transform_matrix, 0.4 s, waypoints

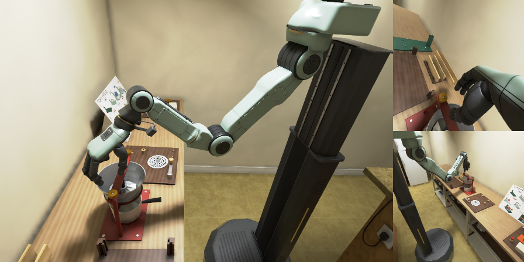R 726 187 294, 1 0 -100, 88 47 1, 48, tips 18 23 149, 31 90 150, 8 90 150, -13 50 74. Base. Camera 560 740 809, -15 -83 -53, -99 13 7
matrix: -0.475 0.880 0.007 0.726 0.880 0.475 -0.001 0.187 -0.004 0.006 -1.000 0.294; gripper: 0.048; thumb: 0.018 0.023 0.149; index: 0.031 0.090 0.150; middle: 0.008 0.090 0.150; ring: -0.013 0.050 0.074
base: 0.000 0.000 0.000

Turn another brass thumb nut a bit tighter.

matrix: -0.823 0.568 0.002 0.735 0.568 0.823 -0.003 0.055 -0.003 -0.002 -1.000 0.313; gripper: 0.051; thumb: 0.019 0.021 0.149; index: 0.031 0.091 0.150; middle: 0.008 0.092 0.150; ring: -0.013 0.049 0.079
